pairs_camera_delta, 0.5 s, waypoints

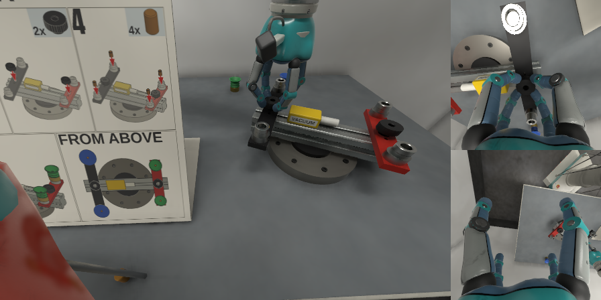R 489 -136 -10, 0 70 71, -83 -40 39, 126, tips 0 -73 123, 72 0 123, 0 72 123, -72 0 123. L 89 -94 311, 0 70 71, -97 19 -18, 25, tips 0 19 122, 19 0 122, 0 -20 122, -19 0 122. Base. Head 34 46. Camera 258, 0 -70 -72

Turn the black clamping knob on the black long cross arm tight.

R: position x=+0 y=+0 z=+0 rotation rx=+0.1 ry=+0.0 rz=+0.0 ring ring_x=+0 ring_y=+0 ring_z=+0 | L: position x=+0 y=-1 z=+0 rotation rx=+0.1 ry=+12.5 rz=+12.7 grip=-15 thumb thumb_x=+0 thumb_y=-4 thumb_z=-2 index index_x=-7 index_y=+0 index_z=-3 middle middle_x=+0 middle_y=+7 middle_z=-3 ring ring_x=+7 ring_y=+0 ring_z=-3 | head pan=-0.1 tilt=+0.0
